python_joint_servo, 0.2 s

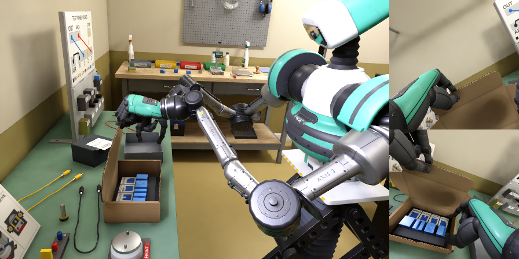R joints 25 37 -15 121 32 -83 49, 512 -192 171, 13 30 -94, 98 -20 7, 30, tips 15 15 124, 15 78 125, 7 43 74, -10 40 66, -22 39 59. L joints 57 12 -59 100 -9 -68 66, 593 -87 268, 62 -23 -75, -76 4 -65, 0, tips 15 -40 124, 17 -51 126, 6 -45 62, -10 -42 56, -22 -41 51. Torso joints 313. Base. Camera 512 679 570, -15 -91 -38, -99 14 6
right.servo_j([0.435, 0.652, -0.263, 2.109, 0.565, -1.441, 0.848])
right.gripper.move(0.030)
right.move_thumb(0.015, 0.015, 0.124)
right.move_index(0.015, 0.078, 0.125)
right.move_middle(0.007, 0.043, 0.074)
right.move_ring(-0.010, 0.040, 0.066)
right.move_little(-0.022, 0.039, 0.059)
left.servo_j([0.997, 0.206, -1.029, 1.746, -0.156, -1.183, 1.156])
left.gripper.move(0.000)
left.move_thumb(0.015, -0.040, 0.124)
left.move_index(0.017, -0.051, 0.126)
left.move_middle(0.006, -0.045, 0.062)
left.move_ring(-0.010, -0.042, 0.056)
left.move_little(-0.022, -0.041, 0.051)
torso.move(0.313)
base.move(0.000, 0.000, 0.000)

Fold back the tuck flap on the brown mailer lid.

right.servo_j([0.437, 0.652, -0.263, 2.104, 0.567, -1.440, 0.846])
right.move_thumb(0.015, 0.015, 0.125)
right.move_middle(0.007, 0.044, 0.073)
right.move_ring(-0.010, 0.040, 0.065)
right.move_little(-0.021, 0.039, 0.059)
left.servo_j([0.967, 0.219, -1.051, 1.758, -0.235, -1.150, 1.196])
left.move_thumb(0.020, -0.072, 0.107)
left.move_index(0.025, -0.018, 0.105)
left.move_middle(0.006, -0.045, 0.063)
left.move_little(-0.021, -0.041, 0.051)
